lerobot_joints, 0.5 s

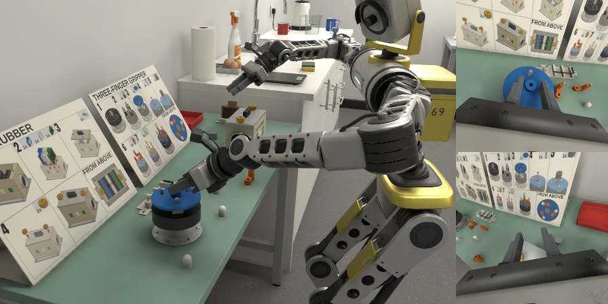R joints 54 88 -53 127 -110 40 26, 471 -286 205, 75 32 -58, 39 -92 -1, 37. L joints 105 73 -121 111 -127 22 42, 542 291 131, 76 -30 -57, -37 -93 0, 33. Torso joints 368. Base. Camera 345 1186 603, 9 -92 -39, -100 -10 1
{"right_j1.pos": 54.2, "right_j2.pos": 87.8, "right_j3.pos": -52.7, "right_j4.pos": 127.3, "right_j5.pos": -110.3, "right_j6.pos": 40.2, "right_j7.pos": 25.8, "right_grip.pos": 34, "left_j1.pos": 104.7, "left_j2.pos": 73.2, "left_j3.pos": -121.3, "left_j4.pos": 110.8, "left_j5.pos": -127.2, "left_j6.pos": 21.9, "left_j7.pos": 42.0, "left_grip.pos": 30, "t1.pos": 368.4, "forward.pos": 0.0, "left.pos": 0.0, "turn_left.pos": 0.0}

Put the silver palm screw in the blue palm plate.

{"right_j1.pos": 54.2, "right_j2.pos": 87.8, "right_j3.pos": -52.7, "right_j4.pos": 127.3, "right_j5.pos": -110.3, "right_j6.pos": 40.2, "right_j7.pos": 25.8, "right_grip.pos": 34, "left_j1.pos": 114.8, "left_j2.pos": 79.5, "left_j3.pos": -119.1, "left_j4.pos": 116.8, "left_j5.pos": -109.6, "left_j6.pos": 43.1, "left_j7.pos": 37.2, "left_grip.pos": 30, "t1.pos": 368.3, "forward.pos": -0.2, "left.pos": 0.0, "turn_left.pos": 0.0}
